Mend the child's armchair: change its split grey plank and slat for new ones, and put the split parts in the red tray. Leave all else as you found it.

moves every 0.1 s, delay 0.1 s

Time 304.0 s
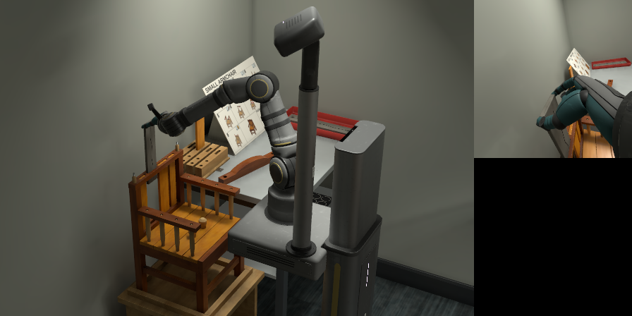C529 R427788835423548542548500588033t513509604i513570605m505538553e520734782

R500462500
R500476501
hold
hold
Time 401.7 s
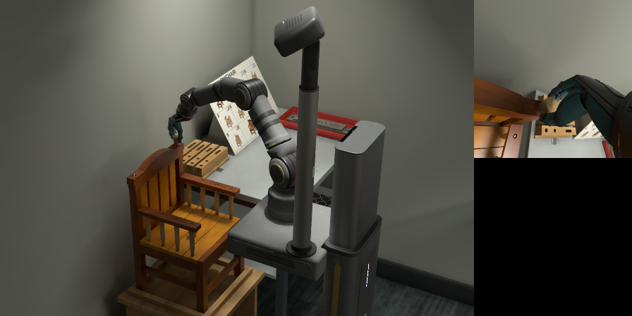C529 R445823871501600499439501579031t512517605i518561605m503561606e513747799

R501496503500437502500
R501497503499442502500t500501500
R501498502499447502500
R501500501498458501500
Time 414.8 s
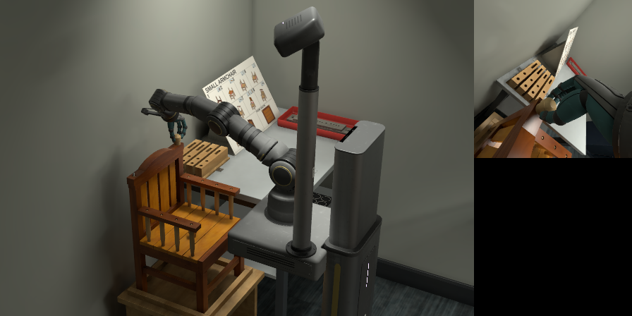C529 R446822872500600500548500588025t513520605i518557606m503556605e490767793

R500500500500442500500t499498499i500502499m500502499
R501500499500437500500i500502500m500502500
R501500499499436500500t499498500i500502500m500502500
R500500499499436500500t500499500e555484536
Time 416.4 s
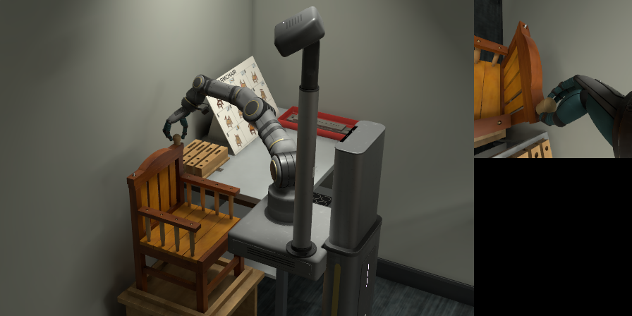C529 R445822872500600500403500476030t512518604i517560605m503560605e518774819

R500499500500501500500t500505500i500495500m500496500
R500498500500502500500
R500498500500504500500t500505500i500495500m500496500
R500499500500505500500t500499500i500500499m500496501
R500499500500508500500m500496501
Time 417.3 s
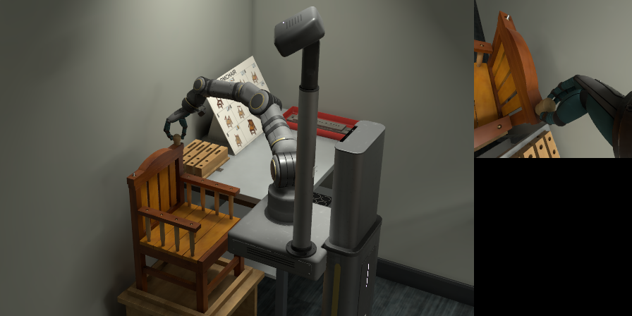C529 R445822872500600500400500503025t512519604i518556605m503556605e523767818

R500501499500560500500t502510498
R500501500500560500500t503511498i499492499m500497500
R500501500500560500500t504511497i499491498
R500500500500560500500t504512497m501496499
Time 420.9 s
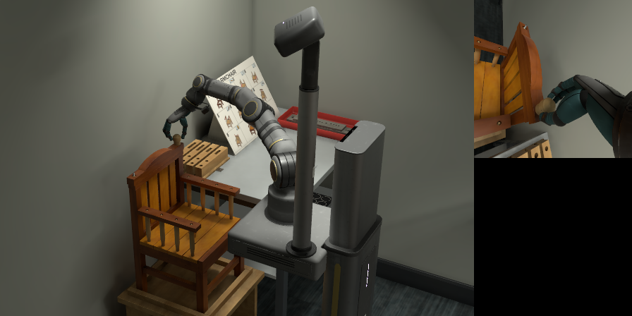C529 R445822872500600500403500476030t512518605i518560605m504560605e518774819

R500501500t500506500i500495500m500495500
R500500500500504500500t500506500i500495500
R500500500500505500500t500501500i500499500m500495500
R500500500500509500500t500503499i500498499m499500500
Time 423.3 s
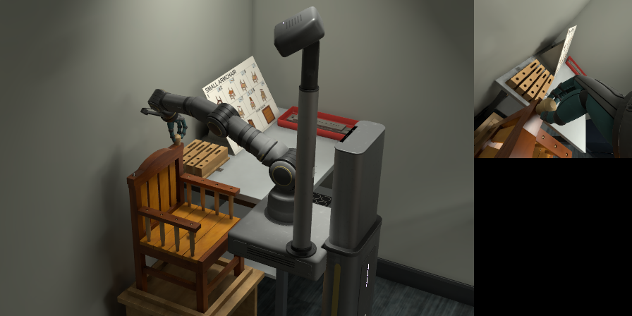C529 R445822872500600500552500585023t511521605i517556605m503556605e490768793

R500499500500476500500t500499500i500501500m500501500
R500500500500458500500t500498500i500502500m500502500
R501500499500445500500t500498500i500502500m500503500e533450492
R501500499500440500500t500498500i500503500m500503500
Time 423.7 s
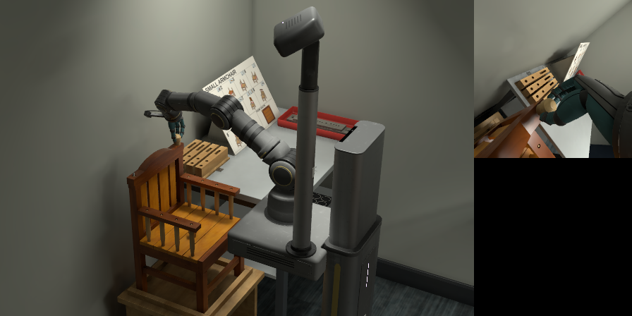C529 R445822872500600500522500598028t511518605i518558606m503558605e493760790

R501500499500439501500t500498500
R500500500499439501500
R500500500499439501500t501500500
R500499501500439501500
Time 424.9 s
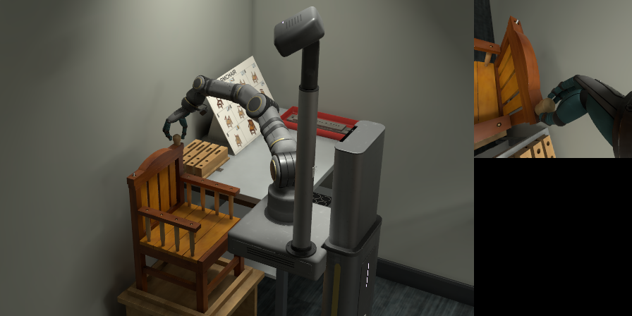C529 R445822872500600501401500485031t512517605i518561606m503560605e521770819

hold
R500500500499502500500t500502500i500496500m500497500
R500500500500503500500t500504500i500494500m500495500
R501500500500504500500i500494500
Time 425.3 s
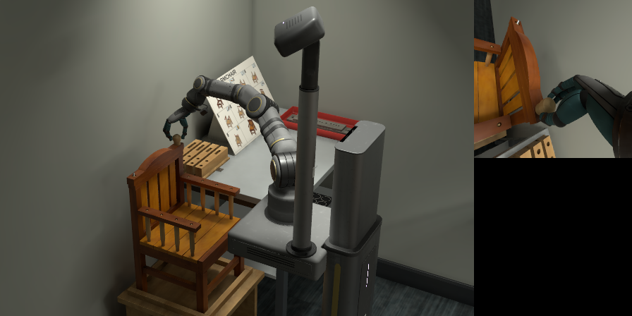C529 R445822872500600500401500486029t512518604i518559606m503559605e521771819

R501500500500505500500t500499500m500495500
R501500500500508500500i500499499m500497500
R500500500500514500500t501505499i500494498m501498499
R500500500500529500500t501512498i500491497m501497498
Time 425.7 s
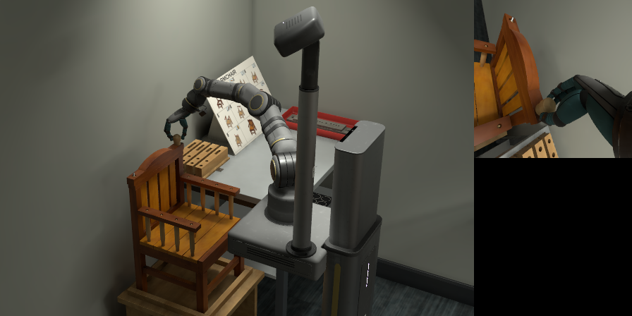C529 R445822872500600500400500493026t512518604i518557606m503555606e523768819

R500500500500545499500t502516497i499488497m501496498
R501500499500556499500
R501501499500560500500t502514497
R501501500500561500500m500495498
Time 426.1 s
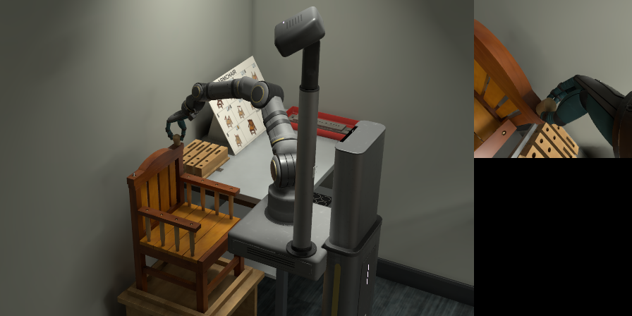C529 R445822872501600500411501545023t511520604i518556605m504556605e524756812

R501500500500561500500t503513497
R501500500500560500500
R501499500501560500500
R501499500501561499500
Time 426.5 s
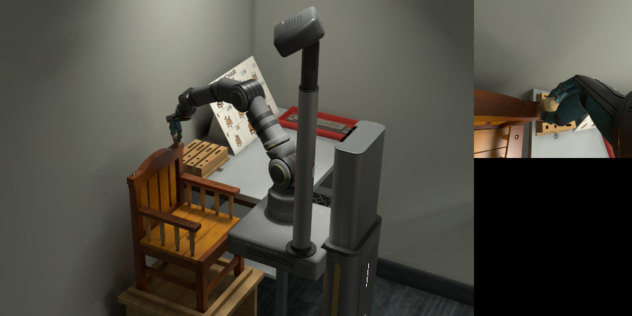C529 R445822872499600498464501593023t511521604i518556606m504556605e509748796

R500499500501561498500e459536491
R500499500501556498500
R499499500501550499500t506514497m500496499
R499499499501541499500
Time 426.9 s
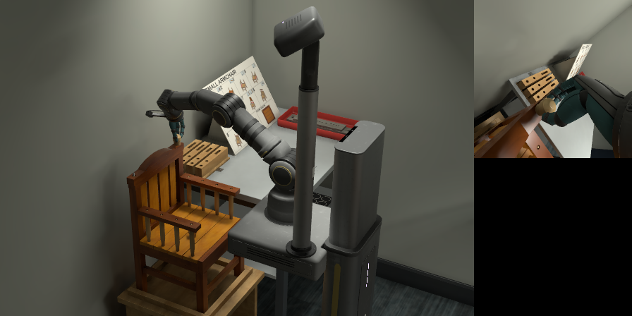C529 R446822872499600499534501594022t508520604i518555605m504554604e494758791

R499500499500525499500t510515496m500498499
R499500499500511499500
hold
Rt512514497
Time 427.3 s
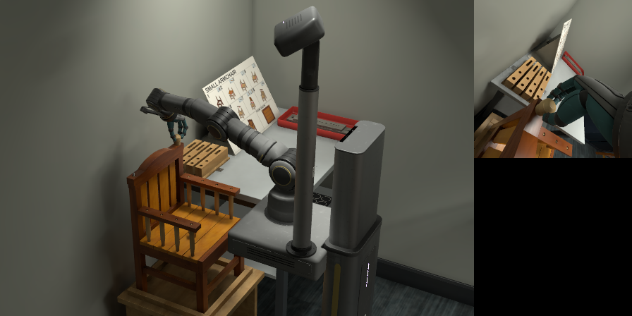C529 R446822872500600500560500580022t507521604i518555605m503555605e490772796

hold
Rt508509499i499494499m500498500
Rt501502500i500499500m500499500
R499499499t499499500i500501500m500501500
R500499499t499499500i500501500m500501500
R500494499t500498500i500502500m500502500
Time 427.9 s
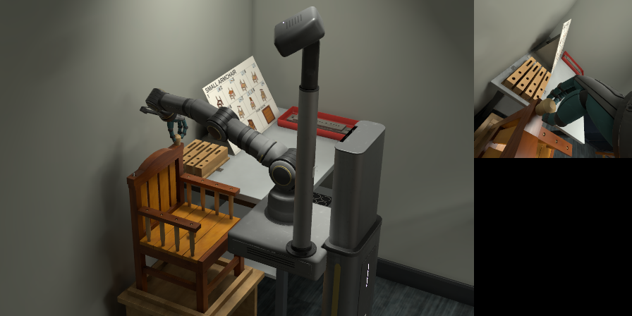C529 R445822872500600500560500580024t507520604i518557606m503556605e490772796

R500482500t500497500i500502500m500503500
R500470499500498500500t502493500i500508499m500508500
R501463495500491500500t504492500i500510499m500510500
R502464490500483500500t505494500i500508499
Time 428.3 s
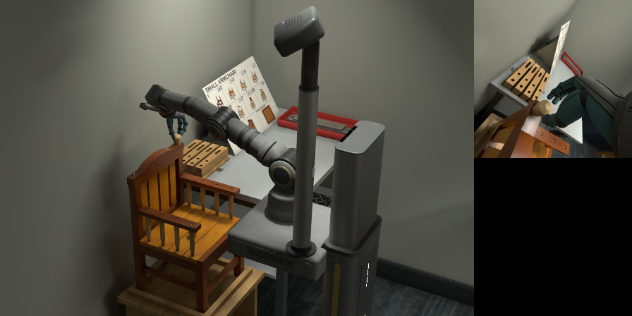C529 R445817872500600500559500581031t507516604i518560606m503560605e490771796

R503473483500475500500m500504500
R504485477500470500500
R505497473499467500500t501500500
R506506470499466500500
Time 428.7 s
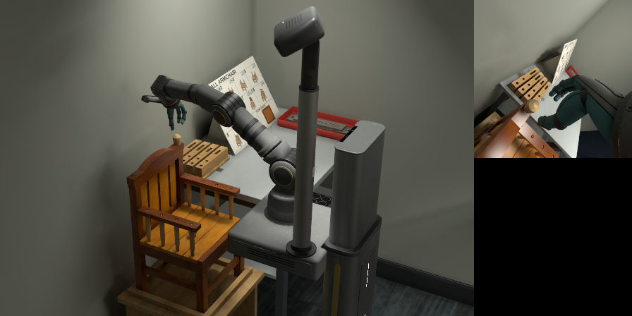C529 R446807867500600500536500593045t512511604i518568605m503568605e495753787

R507516468499466500500
R508524466500466500500
R509530465500467500500
R509535465499467500500
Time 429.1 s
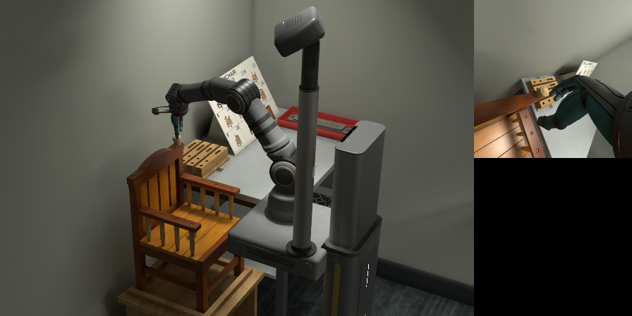C529 R448811856500600500495500600045t512511604i518568605m503568605e506740778

R510541464499467500500
R510545464499467500500
R511550463500466500500
R511553463499466500500
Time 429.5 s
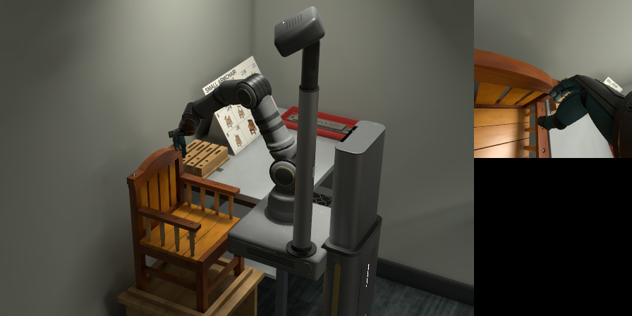C529 R452825843500600500455500589045t512511604i518568605m503568605e513735776

R512557463499466500500
R512560463499467500500
R512563464499467500500e482520525
R512564466499468500500e475527526
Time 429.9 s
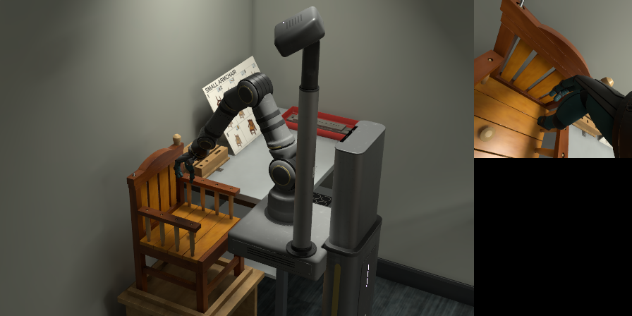C529 R456844830500600500423500563045t512511604i518568605m503568605e514737781

R512562469499470500500
R511555474499473501500
R509545480499478501500
R506532486499484500500
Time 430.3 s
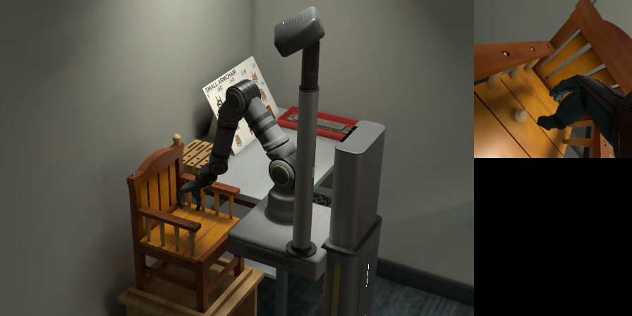C529 R460866818501600500405501530045t512511604i518568605m503568605e504747790

R503517493500492500500
R502506498500497500500
hold
hold
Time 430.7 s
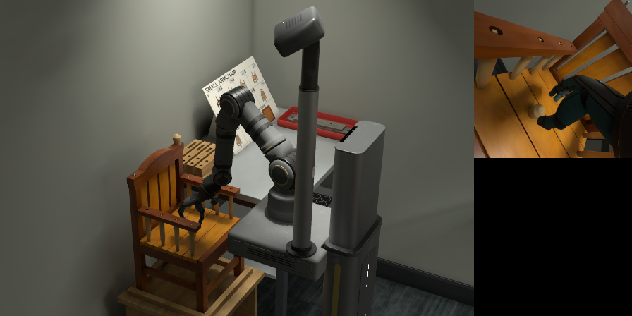C529 R461875815500600500401500517045t512511604i518568605m503568605e501753794

hold
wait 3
R499500501
hold
hold
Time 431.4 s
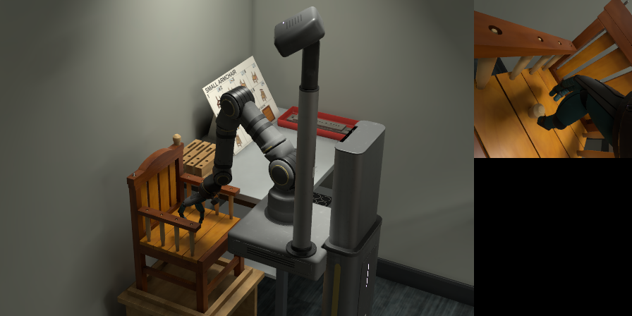C529 R461875815500600499401500517045t512511604i518568605m503568605e501753794

hold
R500507501t501502500i499498500m500498500
R500514501501499500500t501504500m500499500
R500519501t501508500i499495500m500497500
R499518501t500502500i500499500m500499500
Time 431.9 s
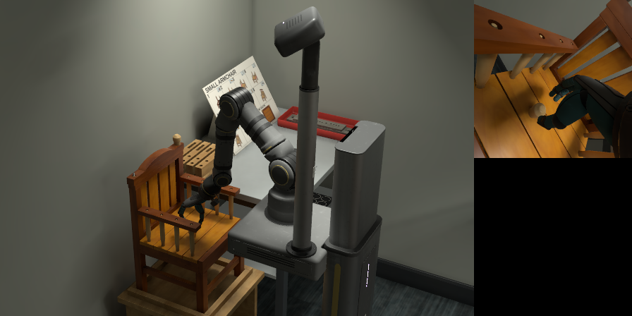C529 R461877815500600500401500517042t513512604i518567605m503567605e500755795

R499517501t500498500
R500515500
R500510500
R500505500
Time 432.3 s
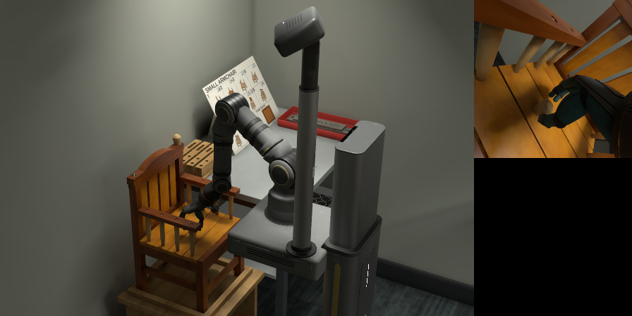C529 R461883815500600500401500516039t513514604i517566605m503565605e497760797

hold
hold
hold
Rt500505500i500495500m500495500
hold
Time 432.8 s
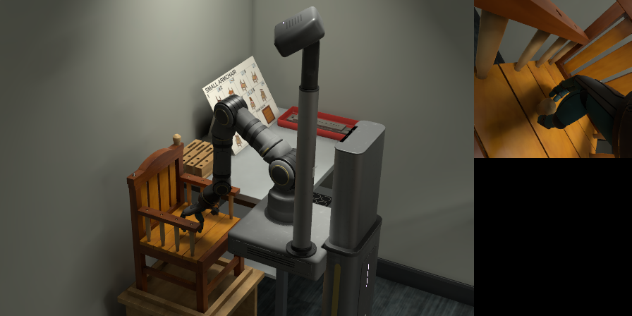C529 R461884815500600500401500516040t513513604i518566605m503565605e496762797

Rm500495500
Rt500504500i500496500m500495500
Ri500496500m500495500
Rt500503500m500495500
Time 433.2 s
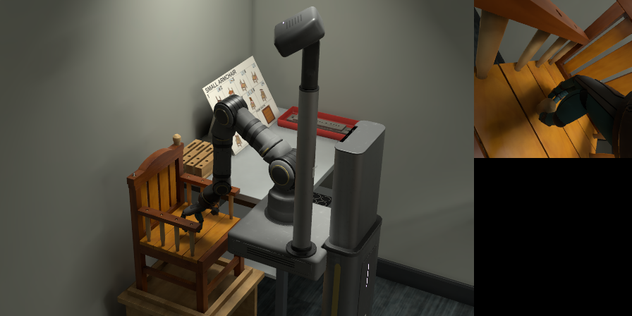C529 R461884815500600500401500516029t513518604i517560605m503559605e496762797

Rt500504500i500496500m500495500
Rt500499500i500496500m501500500
Rt499500500i500501500m500499500
R500501500t500506499i500499500m500498499
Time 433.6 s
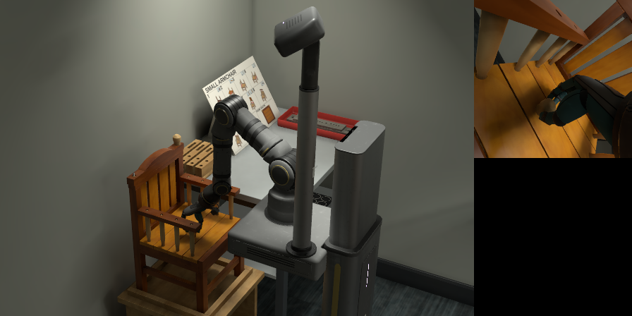C529 R461884815500600500401500516026t513518605i518557605m504556606e496762797

Rt501512498i500496499m500496499
R500499501t501511498
R500492501t501510498i500494499m500495499
R500485500
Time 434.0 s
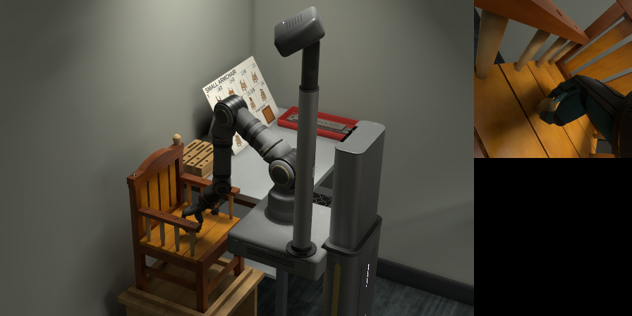C529 R461884815500600500401500516024t513520604i518557605m503556606e496762797

R500480500m500495498
R500480500
R500487500
R500493500
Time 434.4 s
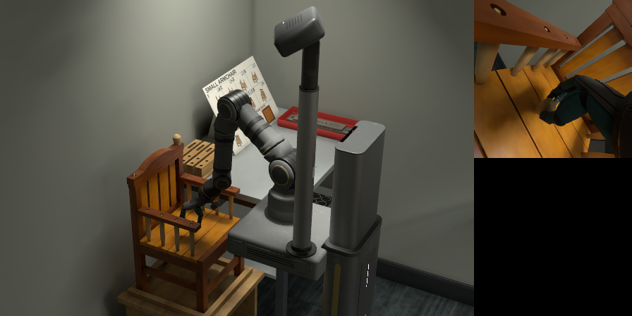C529 R461878815500600500401500516024t513520604i518556605m503555605e499757795

hold
hold
hold
R498489497500503500500
R495476492500507500500
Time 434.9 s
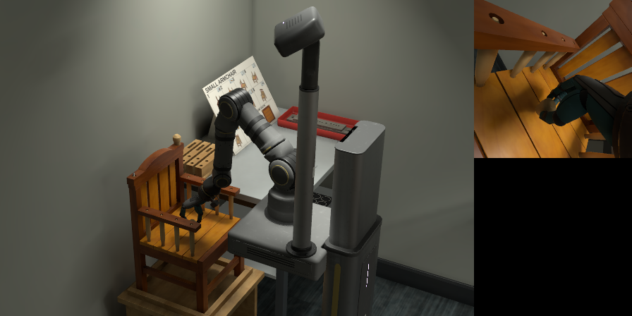C529 R461877815500600500401500516024t513520604i518556605m503555605e500755795

R491460486500511500500
R488451483500514500500
R485444481500515500500
R483441482500515500500t500512498i499493498
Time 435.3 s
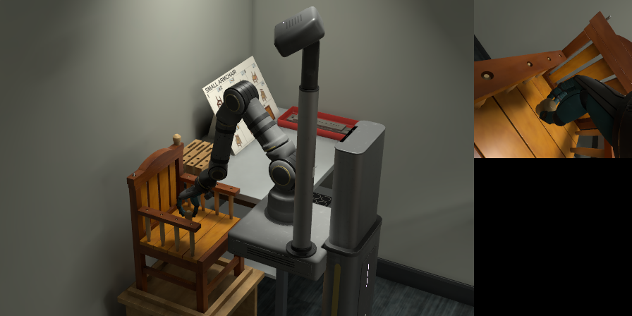C529 R458863810500600501404500529024t513520604i518556605m503555605e504746787

R481440484500514500500t500513497i499492498m500495499
R479441486500512500500
R476442489500508500500t501514496m501495498
R473443491
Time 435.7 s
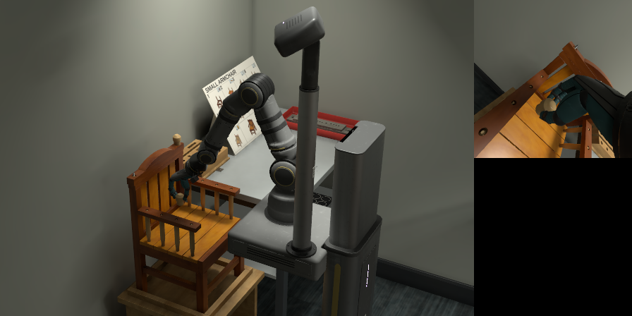C529 R451842805500600501411500545023t513520605i517556605m503555606e515734772

R469444496500497500500t500509498i500495498m501496498
R466446499500489499500
R464451504500480499500
R464457506499472500500e499505522
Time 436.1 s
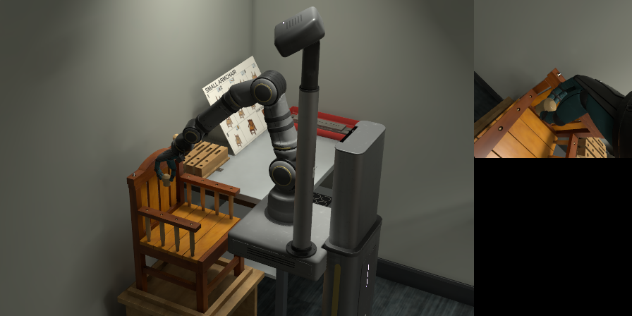C529 R440822803501600501408500540024t513520604i518557605m504556605e524730770

R466466508499468500500t500511498i500494499e492509527
R469474509499466501500t500512497i500493498m500495498
R473481511500466501500t501514496i500492498
R475486512500466501500m500494498
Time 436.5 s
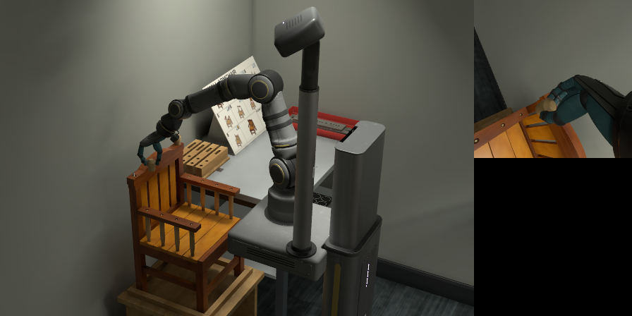C529 R429811805501600501400501503023t513520604i518556605m504555605e522733779

R477491512500466501500
R479495511500466500500t501513497
R481499511499467500500
R482502511500467500500
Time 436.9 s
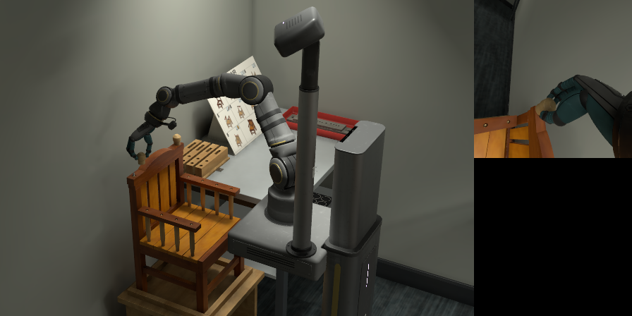C529 R420807809500600501408501462023t513520604i518556605m503555605e515741792

R484507511500467501500
R486510510500468501500
R490513507500471500500
R493514505500476500500
